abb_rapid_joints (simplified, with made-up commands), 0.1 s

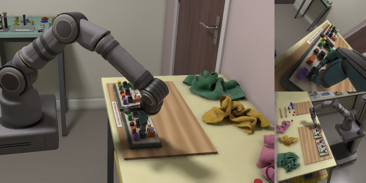R joints 23 40 -14 85 41 80 -135, 449 -150 57, 0 0 -100, 13 99 0, 7, tips 13 25 104, 13 53 104, 5 36 58. Torso joints 509. Base. Camera 169 -1134 676, 23 88 -43, 97 -23 4
MoveAbsJ [23.3,39.8,-13.8,85.3,41.4,80.2,-134.6], v10, fine, tool0;
g_MoveTo 6.8;
Set_thumb [12.5,25.2,103.6];
Set_index [13.4,53.1,104.3];
Set_middle [5.2,36.2,57.5];
Set_torso [508.7];
Set_base [0.0,0.0,0.0];

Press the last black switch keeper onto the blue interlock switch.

MoveAbsJ [23.2,38.2,-14.0,84.5,40.9,82.0,-133.2], v80, fine, tool0;
g_MoveTo 0.0;
Set_thumb [14.5,43.2,98.0];
Set_index [16.0,37.4,99.2];
Set_middle [5.2,36.5,57.1];
Set_base [-0.1,0.1,0.0];
